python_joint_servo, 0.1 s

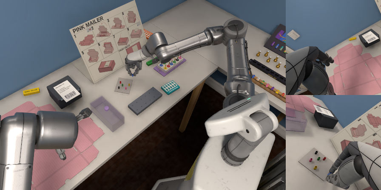R joints 78 85 -85 121 77 -38 32, 624 -304 56, -2 5 -100, 87 50 1, 0, tips 17 40 134, 17 59 136, 7 47 73, -11 44 64. L joints 98 88 -55 109 -86 91 -134, 509 282 334, 0 0 -100, -100 0 0, 104, tips 9 10 133, 25 -112 135, 6 -113 135, -11 -113 131. Torso joints 517. Camera 142 417 977, 30 -54 -78, -82 -56 7
right.servo_j([1.363, 1.489, -1.480, 2.105, 1.343, -0.671, 0.557])
right.gripper.move(0.000)
right.move_thumb(0.017, 0.040, 0.134)
right.move_index(0.017, 0.059, 0.136)
right.move_middle(0.007, 0.047, 0.073)
right.move_ring(-0.011, 0.044, 0.064)
left.servo_j([1.711, 1.538, -0.961, 1.900, -1.500, 1.586, -2.340])
left.gripper.move(0.104)
left.move_thumb(0.009, 0.010, 0.133)
left.move_index(0.025, -0.112, 0.135)
left.move_middle(0.006, -0.113, 0.135)
left.move_ring(-0.011, -0.113, 0.131)
torso.move(0.517)

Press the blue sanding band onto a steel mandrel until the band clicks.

right.servo_j([1.362, 1.583, -1.438, 2.031, 1.717, -0.653, 0.258])
right.move_thumb(0.018, 0.049, 0.131)
right.move_index(0.019, 0.050, 0.132)
right.move_middle(0.007, 0.047, 0.071)
right.move_ring(-0.010, 0.045, 0.062)
